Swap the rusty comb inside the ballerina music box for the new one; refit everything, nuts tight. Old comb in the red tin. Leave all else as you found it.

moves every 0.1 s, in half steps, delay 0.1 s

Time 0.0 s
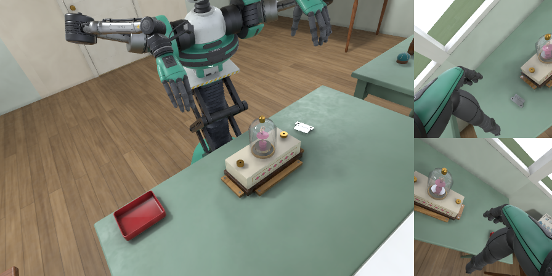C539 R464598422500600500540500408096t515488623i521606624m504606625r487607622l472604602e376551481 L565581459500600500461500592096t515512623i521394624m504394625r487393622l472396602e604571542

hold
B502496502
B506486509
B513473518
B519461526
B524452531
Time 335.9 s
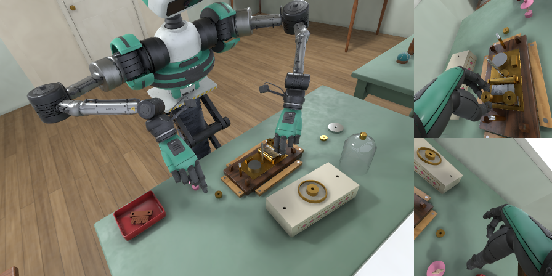C539 R467629366500600500557500418076t515492624i521603625m505562614r490540566l478539560e369579407 L537651406500600500544500590014t517469624i525438625m506442625r490457556l478458551e570579505

Ri502501499m501531504
Rm501513500
Rm500505500
Rm500502500
Lt494475490i496516494
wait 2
R522502499t500508502i500500499m500497500 Lt496481494i497513496m500507497
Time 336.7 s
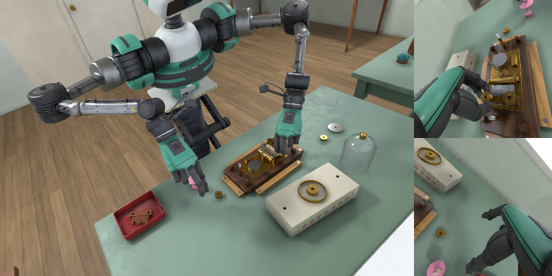C539 R467629366500600500557500418096t515488623i524601626m506606625r490540566l478539560e369579407 L537651406500600500544500590014t516469624i525438625m506442625r490457556l478458551e570579505

R545504498500502500500t500513502i500494500m500491500 Lt498494498i499504499m500502499
R574508497500504500500t500516501i500492499m500488500 Lt500501500i501500500m500499500
R591510494t500512500m500488500 Lt500501500i500499500
R603512496498504501500t500509500i500492499m500488500 Lt499501500i500498500m500498500
R604512495499506498500t500511500i500489500m500488500e605492468 L498496501t499502500i500498500m500498500
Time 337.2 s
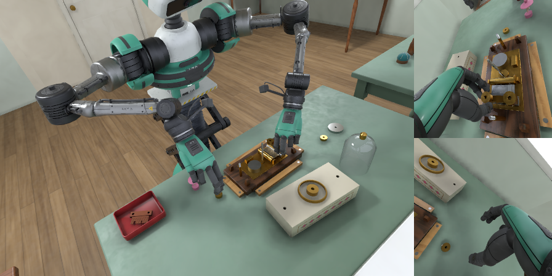C539 R481631365500600500556500417074t515504625i523592625m506594625r490540566l478539560e382577400 L537651406500600500544500590018t517471624i525436626m505441625r490457556l478458551e570579505

R607512495499506498500t500512500i500487500m500488500e606490477 L498478501t499505500i500495500m500492500r500501501l500501501
R606510494i500488500m500488500 L502458503500498500500t499505500i499496500m501491500r500501502
R606510494497504500500t500502500i500499500m500498500r500500499 L518452512500486500500t499502500m501492500r500502506l500501504
R606512494499504498500t500498500i500499500m500499500r500501500 L535462525500472500500m501497500r500501504l501501504
R607512495499506498500t500499500i500499500m500499500 L546470531500462500500l501501506
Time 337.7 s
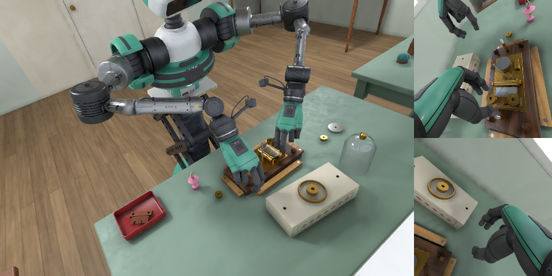C539 R508634364500600500552500415045t515517625i523577625m506577625r490540566l478539560e410576395 L538644407500600500541500591030t516476624i524431626m506431625r490459558l478460552e571576508

R607512495t501506499i500495500m500495499r500500499l500501499e612510519 L550474536500460500500m500501500r500502503e510470549
R604512495497504500500t500502500i500498500m500498500r500499500l500501500e613510528 L551478537500460500500r500502503l500501504e506474550
R600510493497504500500t500504500i500498500m500498500e613518538 L553480536500462500500r500501503l500500502e505482548
R589510494499504498500t500499500r500500501l501500501e602520543 L553482536500462500500
R575508496499504498500 L553480536502462499500r500499501
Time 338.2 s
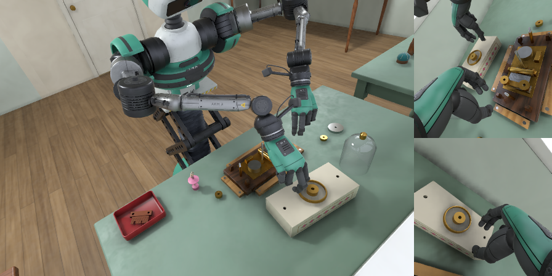C539 R533638363499600500549500413041t515519624i523575625m506575625r490540566l478539559e440580401 L550638415500600499511501599029t515475624i524431626m506431625r490461564l478461559e573570521

R555506495t500499500 L551482537502460499500r500499501
R537502496499502498500i500501500m500501500 L553482536500460500500r500499501
R518500497 L553482536500462500500r500500501
L553480536500462500500
L550480536502462499500
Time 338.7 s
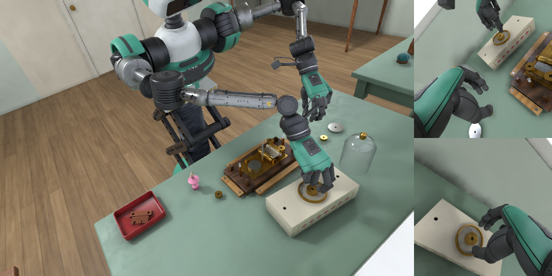C539 R549639362500600500547500412041t515519624i523575625m506575625r490540567l479539560e456584410 L566633426500600499472501596029t515475624i524431626m506431625r490460565l478461559e574570532

L549482534502462499500e497494527
L542486529502468499500
L532490521500478500500
R500500500 L516494513500488500500
hold
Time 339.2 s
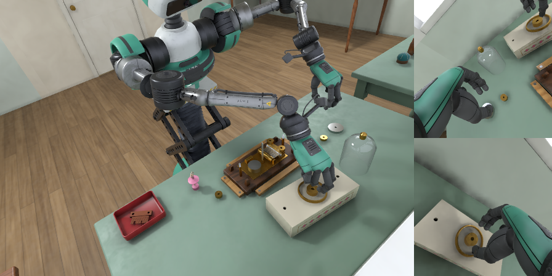C539 R549639362500600500547500412042t515519624i523575625m506575625r490540567l479539560e456584410 L577629434500600500445500584029t515475624i524431626m506431625r490460566l478461559e573570539

hold
hold
R500512500
R501526502 L500500500
R501538502
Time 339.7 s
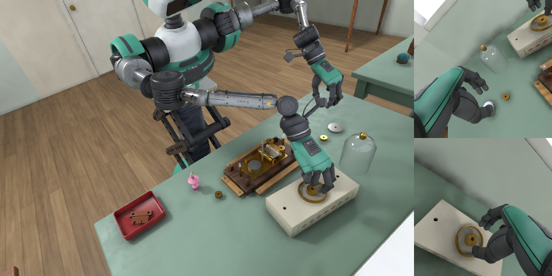C539 R549640362500600500547500412042t515519624i523575625m506575625r490540567l479539560e456584410 L578629434500600500444501583029t515475624i524431626m506431625r490460566l478461559e573570540

R500538500
R499532498
R499522498
R500510500
hold
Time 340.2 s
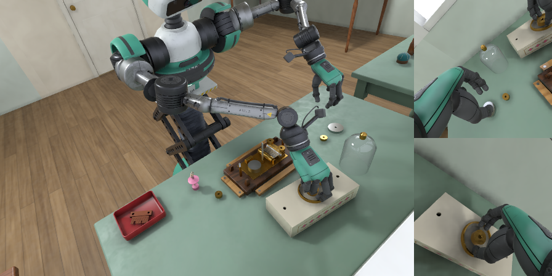C539 R550648362500600500547500412041t515519624i523574625m506575625r490540567l479539560e457588412 L578629434500600500444501583029t515475624i524431626m506431625r490460566l478461559e573570540

R500508500i501501500
hold
Rt500503500i501499500m500499501
R500508500501498502500t500505500i500496501m500497501
Rt500505500m500497501
Rt500505500i500496500m500496501
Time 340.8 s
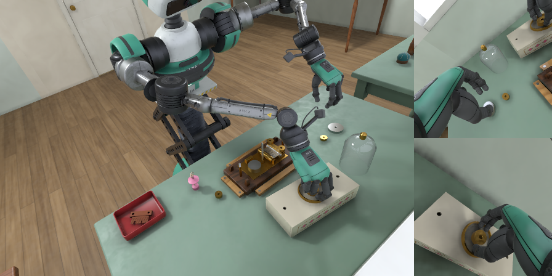C539 R550649362500600499547499412034t515522624i524570625m506571625r490540567l479539560e458589412 L578629434500600500444501583029t515475624i524431626m506431625r490460566l478461559e573570540

Rt500501500i500494500m500496501
R497502500t500499500i500494500m500496500
Ri500494500m500494500
Ri500493500m500494500
Ri500498500m500498500
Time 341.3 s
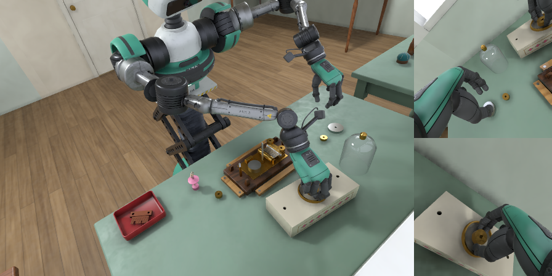C539 R549649361500600500548500412028t515522625i524565626m506565625r490540567l479539560e458589412 L578629434500600500444501583029t515475624i524431626m506431625r490460566l478461559e573570540

Rt501512498i499494498m500496498r500500498l500500499
Rt502524494i498490496m500492496r500500497l500500497
Rt502531490i498485494m499488494r500500497
R498498501t502529490r500500497l501500497
R498480504t502529490i497484495m499487494r500500497
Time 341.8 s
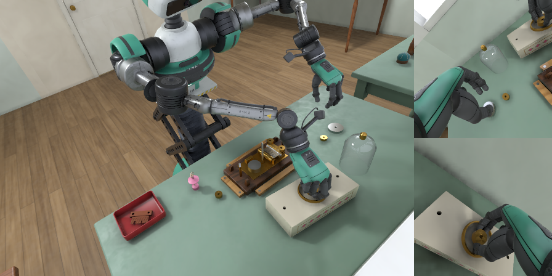C539 R549649362500600500548500412023t515525624i524562625m506563625r490540564l479539557e457589412 L578629434500600500444501583029t515475624i524431626m506431625r490460566l478461559e573570540

R495458511r500500497l501500498
R481436528500498500500t503529490r500500497l500500498e458454468
R465426551500496500500e438444458
R453426565500496500500r500501497l500500498e430446459
R450430572500494500500e435452467
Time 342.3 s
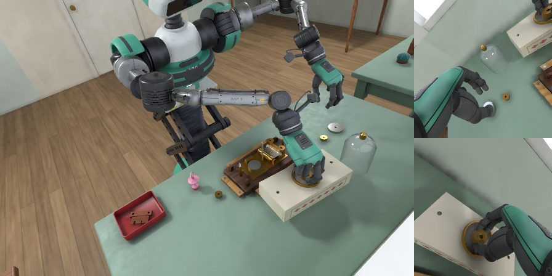C539 R545637369500600499549499413023t515525624i524563626m505563625r490540560l479540554e449581406 L578629434500600500444500583029t515475624i524431626m506431625r490460566l478461559e573570540

R450436575l500501498e441458476
R451440576503496500500r499501498e444458483
R451440579503494500500
R448442579501494502500
R449456577501496502500i498483493r500502499l500501499
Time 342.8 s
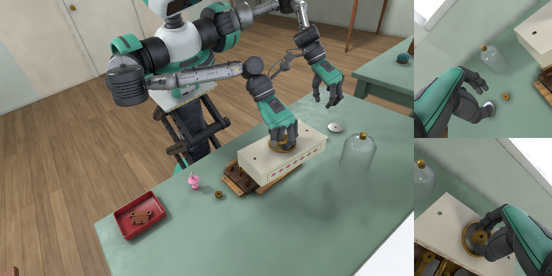C539 R531622389501600499553499415023t515525624i524563626m505563625r490541557l478541552e434570399 L578629434500600500444500583029t515475624i524431626m506431625r490460566l478461559e573570540

R453472572501496502500
R463502558501496502500e472490495
R473530541e485502496
R486554522501498502500e497518495
R494562509e501526494
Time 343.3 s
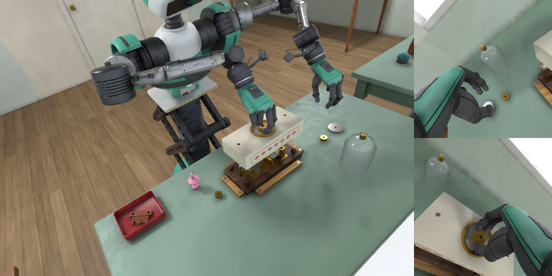C539 R521622403500600499555499417022t515525624i525562625m505563625r490543556l478542551e426567398 L578629434500600500444500583029t515475624i524431626m506431625r490460566l478461559e573570540

R498554501e505524497
R498538501e503516498
R501516502e502508499
R500506503e503502500
hold
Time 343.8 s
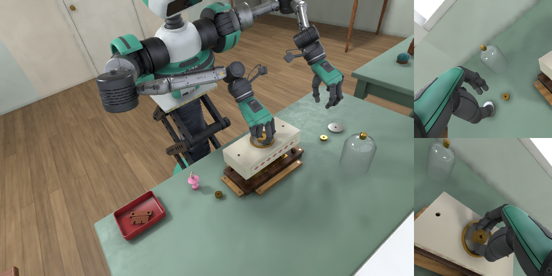C539 R521633404500600500556500417022t515525624i525562625m505563625r490543556l478542551e426572397 L578629434500600500444500583029t515475624i524431626m506431625r490460566l478461559e573570540

hold
hold
R500498500
R503500500498502501500
R503504500
R501506502
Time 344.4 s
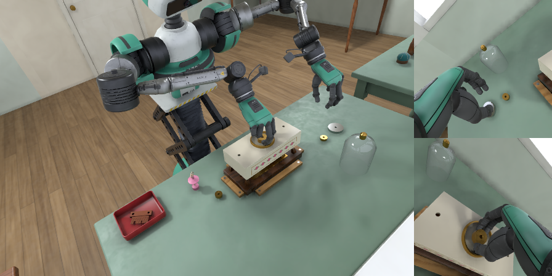C539 R521633404499600499555500417022t515525624i525562625m505563625r490543556l478542551e427572397 L578629434500600500444500583029t515475624i524431626m506431625r490460566l478461559e573570540

R500508500
R498508501
R497510500
R500510500
R500510500
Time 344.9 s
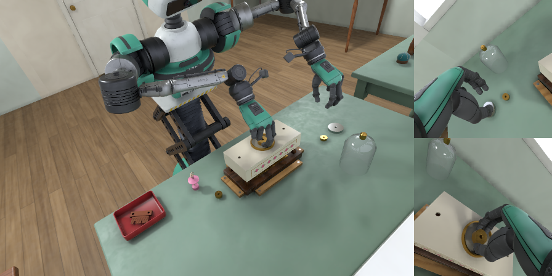C539 R521636404499600499555500417022t515525624i525562625m505563625r490543556l478542551e428573397 L578629434500600500444500583029t515475624i524431626m506431625r490460566l478461559e573570540

R500510500
R498510501t505529490i496483494m501488495
R498508501
R500508500
R500510500
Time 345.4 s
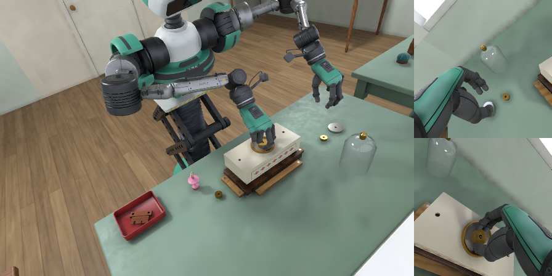C539 R521639404499600499555500417023t515525624i525562626m507563625r490543556l478542551e428575397 L578629434500600500444500583029t515475624i524431626m506431625r490460566l478461559e573570540

R500510500
R500510500
R500508500
R500510503
R500510503
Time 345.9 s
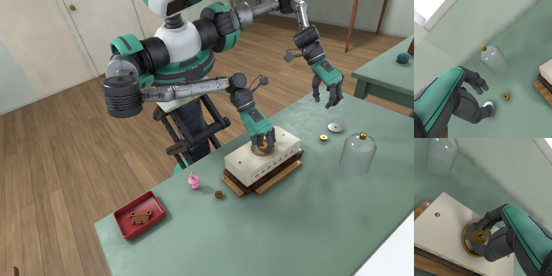C539 R521642404499600499555500417023t516525624i525562626m507563625r490543556l478542551e428576397 L578629434500600500444500583029t515475624i524431626m506431625r490460566l478461559e573570540

R500510500
R500508500
R500508500
hold
R500506503
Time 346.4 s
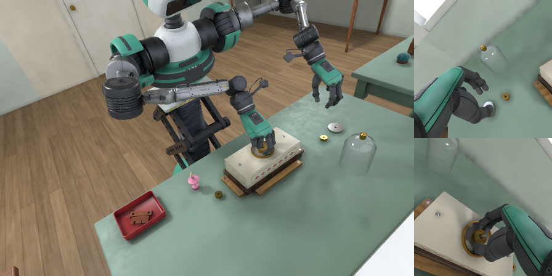C539 R521644403500600499555499417023t516525624i525562626m507563625r490543556l478542551e428578397 L578629434500600500444501583029t515475624i524431626m506431625r490460566l478461559e573570540

hold
hold
R500498500500500500500
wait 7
R500498500
hold
hold
hold
R501502502t503525493i496486495m499491497 L501518494500496500500t500502500i500498499m500498500
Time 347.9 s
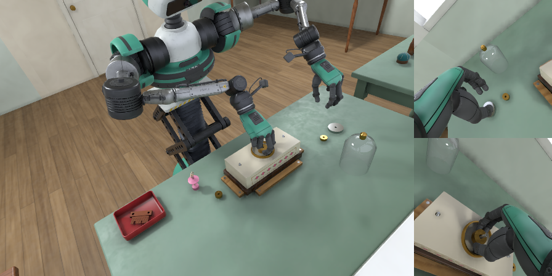C539 R521644403500600499555499416023t516525624i525562626m507563625r490543556l478542551e428578397 L578629434500600500444500583029t515475624i524431626m506431625r490460566l478461559e573570540

R501506502t501510498i498495498m500496499 L504540488500492500500t500503500m500497500
R501508502t500499500i501500500m500501500 L507564478500486500500i500498500
Ri501501500 L509578471500484500500
Rt501498500i501502500m500501500 L509578471500484500500e503512449
R498504501501498502500t501498500i500503500m500502500 L508568477500486500500e501512453
